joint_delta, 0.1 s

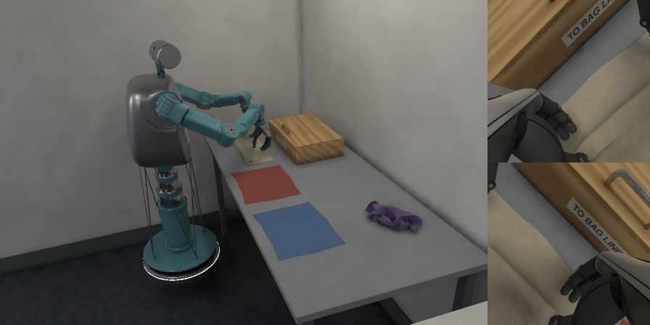R joints 60 14 -55 76 43 -95 45, 516 -89 58, -48 -1 -88, 88 2 -48, 31, tips 15 24 124, 21 70 125, 4 70 125. L joints 59 18 -55 80 44 -96 47, 511 111 59, -48 0 -88, -88 -1 48, 30, tips 15 -24 124, 21 -69 125, 4 -70 126. Torso joints 311. Base. Camera -16 -2028 963, 20 87 -44, 96 -26 -8

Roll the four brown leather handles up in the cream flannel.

R475536491602452518547501t500500500i500500500m500501500 L476533492597448515545501t500500501i500499500m500500500 B500500500
